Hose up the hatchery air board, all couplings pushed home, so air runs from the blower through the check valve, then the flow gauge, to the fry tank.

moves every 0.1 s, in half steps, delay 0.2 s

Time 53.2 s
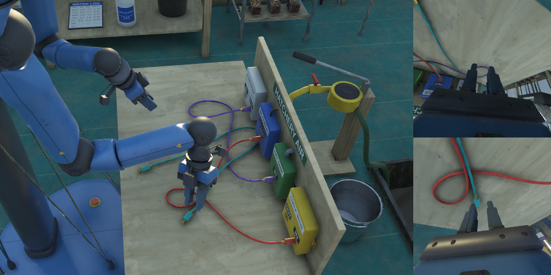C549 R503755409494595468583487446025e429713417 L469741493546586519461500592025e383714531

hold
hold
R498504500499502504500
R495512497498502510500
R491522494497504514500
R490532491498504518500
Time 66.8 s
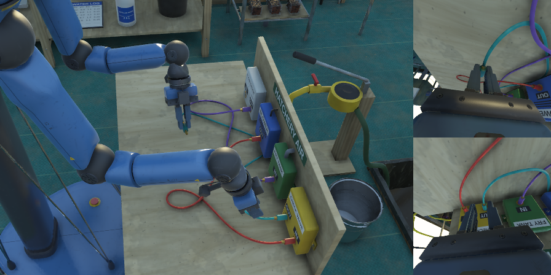C549 R544741398543590507484500599025e443709408 L497750480515589456595500532014e411714518

L555500561500436500500
L555502561500436500500
L554504563502436499500
L552504563502436499500
L550506562500436500500
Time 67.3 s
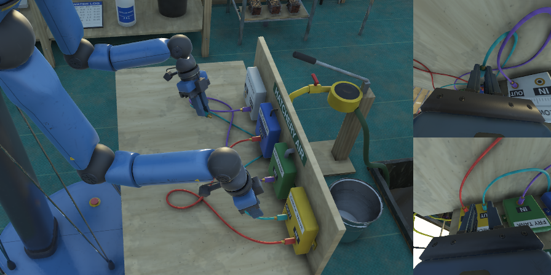C549 R544741398543590507484500599025e443709408 L512751497537589472559501581014e412713520

L550508562500436500500
L549510562500440500500
L546510557500446500500
L543510544500456500500
L540508531502470500500
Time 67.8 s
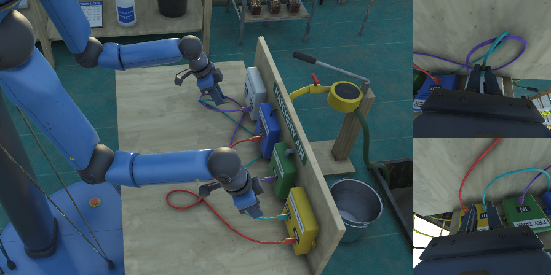C549 R544741398543590507484500599025e443709408 L526753514546589498504500600014e419712520

L534506519502484500500
L528506511500494500500
L515504506
hold
L500498500500500498500
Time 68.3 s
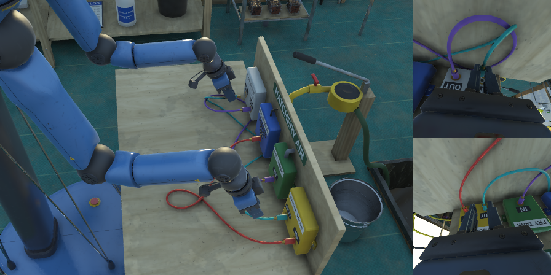C549 R544741398543590507484500599025e443709408 L536755520545589507484500599014e429708520

hold
hold
hold
L504500507
L511498515500500502500
L514498512
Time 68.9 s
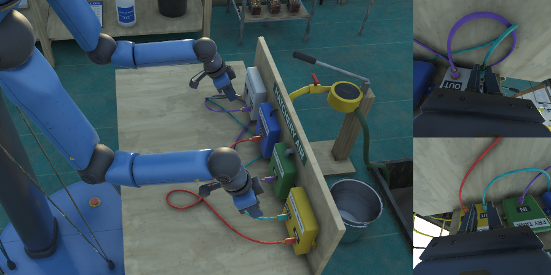C549 R544741398543590507484500599025e443709408 L536755520546589507484500599014e430708520

L513498505
L514500501
L516498502
L522498503500498498500
L530496503501500494500
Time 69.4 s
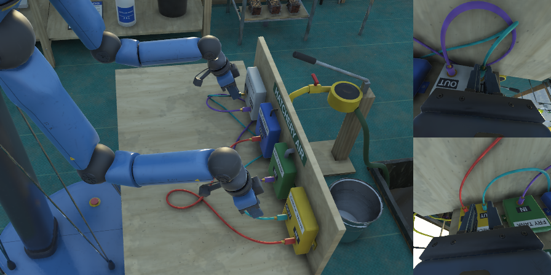C549 R544741398543590507484500599025e443709408 L539755523545589507484500599014e433707520

L538494505502500492500
L544494507500500490500
L544494507
hold
L536492505
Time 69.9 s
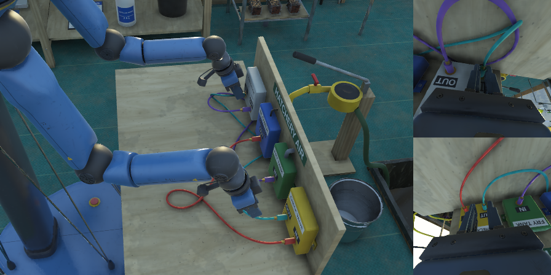C549 R543740398543590507484500599025e443709408 L542755523544589507484500599014e438704520

hold
hold
hold
L520494503501500494500
L506496500500500498500
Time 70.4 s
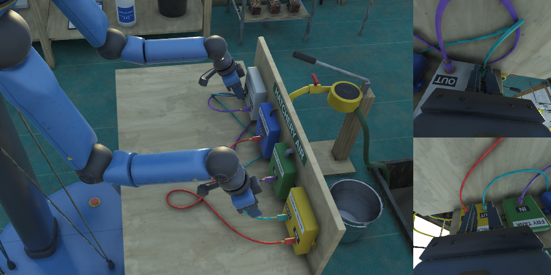C549 R543740398543590507484500599025e443709408 L543755523544589507484500599014e438704520

L500496498
L495496497499500498500
hold
hold
hold
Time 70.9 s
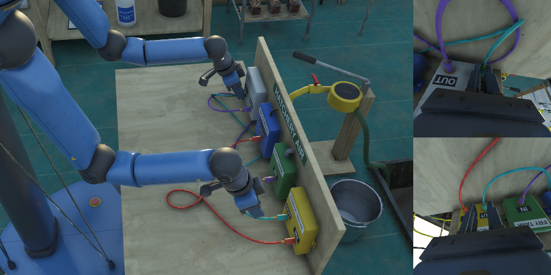C549 R544741398542590507484500599025e444709408 L543755523544589507484500599014e437705520

hold
hold
L497496497
L499496498500500500511
hold
hold
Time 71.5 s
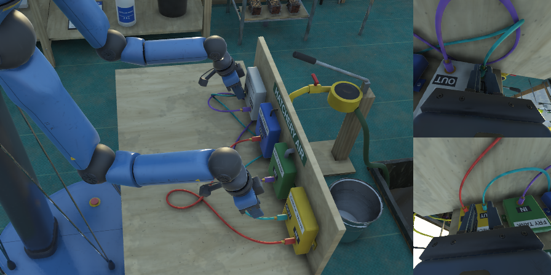C549 R544741398543590507484500599025e443709408 L543755523545589507484500599014e437705520

hold
L498498500
L494490500
L486476499
L470456495
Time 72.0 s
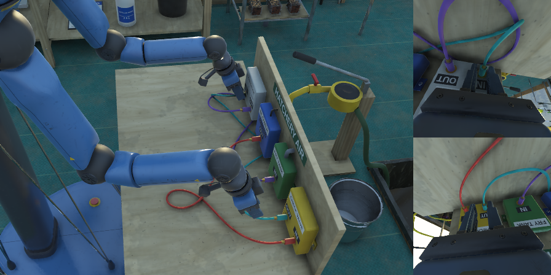C549 R544741398543590507484500599025e443709408 L543754523545589507484500599025e437705520

L454444493500500500520
L436450490
L431464489
L443480490
L464490495
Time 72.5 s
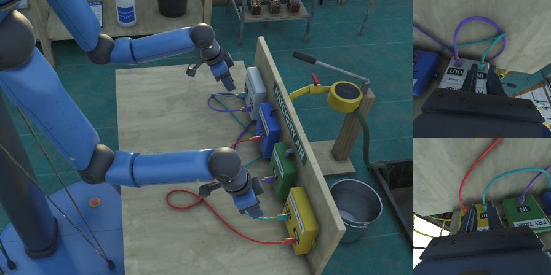C549 R544741398543590507484500599025e443709408 L531743521545589507484500599025e429709520

L484496498
hold
hold
hold
L498500500
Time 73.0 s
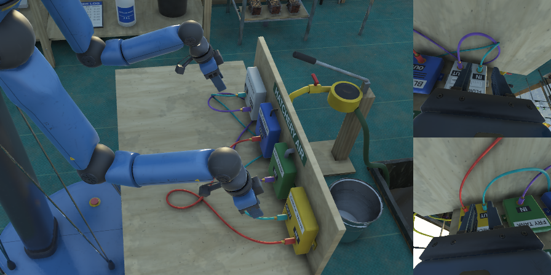C549 R544741398543590507484500599025e443709408 L525741520545589507484500599045e422711520

hold
hold
hold
hold
hold
hold
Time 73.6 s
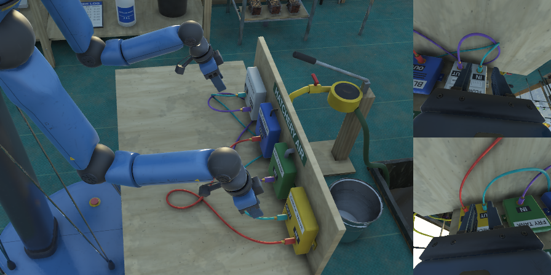C549 R544741398543590507484500599025e443709408 L524741520545589507484500599045e422711520

hold
hold
hold
hold
hold
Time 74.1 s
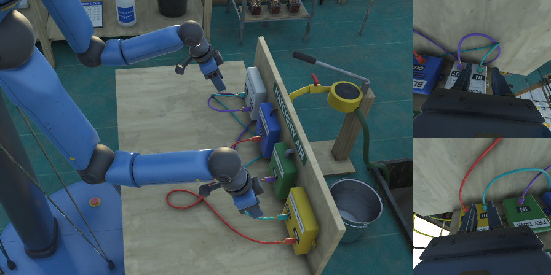C549 R544741398543590507484500599025e443709408 L524741520545589507484500599045e422711520

done
